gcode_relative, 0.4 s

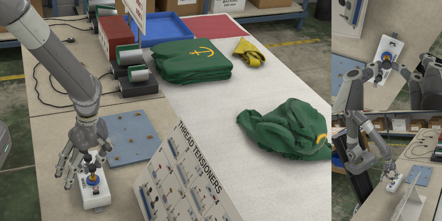R 407 115 986, 0 0 -100, -78 -62 0, 19, tips 0 -22 175, 30 95 176, 0 20 178, -30 96 176. Base. Camera 604 -798 1872, 2 81 -59, 100 1 5

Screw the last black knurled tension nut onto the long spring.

G91 G1 X0.4 Y0.4 Z3.5 A0.0 B0.1 C-13.4 S4.2
